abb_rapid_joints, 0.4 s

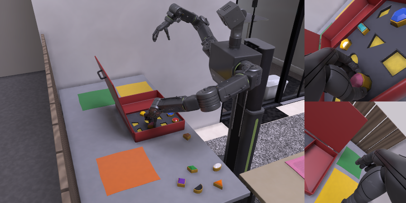R joints 48 109 -10 122 -73 81 -152, 353 -380 437, 0 0 -100, 100 0 0, 81, tips 13 -10 103, 18 89 104, 3 89 105, -11 90 102, -24 88 86. L joints 87 26 -113 81 118 -34 -44, 536 23 72, 0 0 -100, -16 99 0, 23, tips 12 -19 104, 20 -55 106, 5 -55 106, -9 -36 47, -18 -35 42. Torso joints 734. Base. Camera 861 1223 951, -22 -83 -51, -96 27 -2
T_ROB_R: MoveAbsJ [47.8,109.1,-9.9,122.4,-73.3,81.3,-152.3], vmax, fine, tool0;
T_ROB_R: g_MoveTo 80.6;
T_ROB_R: Set_thumb [12.5,-10.3,103.3];
T_ROB_R: Set_index [17.8,89.0,104.3];
T_ROB_R: Set_middle [3.3,89.5,105.3];
T_ROB_R: Set_ring [-10.5,89.9,102.2];
T_ROB_R: Set_little [-23.7,87.8,85.8];
T_ROB_L: MoveAbsJ [86.7,26.3,-112.8,81.0,118.1,-34.4,-44.0], vmax, fine, tool0;
T_ROB_L: g_MoveTo 23.3;
T_ROB_L: Set_thumb [12.2,-19.0,104.4];
T_ROB_L: Set_index [20.2,-54.7,105.9];
T_ROB_L: Set_middle [5.0,-55.0,105.5];
T_ROB_L: Set_ring [-8.6,-35.7,46.7];
T_ROB_L: Set_little [-18.4,-34.7,42.3];
Set_torso [733.7];
Set_base [0.0,0.0,0.0];

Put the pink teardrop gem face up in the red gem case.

T_ROB_L: MoveAbsJ [85.7,26.0,-112.6,80.1,117.9,-34.2,-44.7], vmax, fine, tool0;
T_ROB_L: g_MoveTo 8.6;
T_ROB_L: Set_thumb [13.9,-35.8,100.3];
T_ROB_L: Set_index [19.1,-44.8,102.6];
T_ROB_L: Set_middle [4.6,-47.5,102.3];
T_ROB_L: Set_ring [-8.9,-35.0,47.2];
T_ROB_L: Set_little [-18.1,-34.7,42.2];
Set_base [0.0,0.1,0.0];
